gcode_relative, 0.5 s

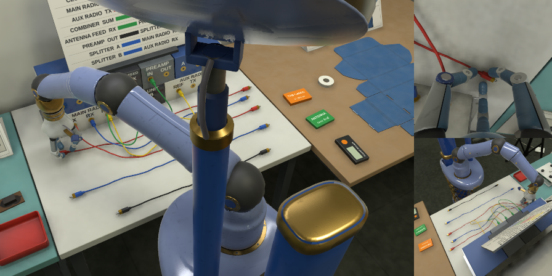R 589 297 21, 0 2 -100, 20 98 2, 24, tips 0 -20 146, 17 10 146, -18 10 146. Base. Camera -390 350 1024, 59 -34 -73, -49 -87 2

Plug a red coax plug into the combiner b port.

G91 G1 X-0.2 Y-0.3 Z-5.2 A0.0 B0.0 C0.0 S25.2
M100 (thumb) 0.0 -0.7 1.1
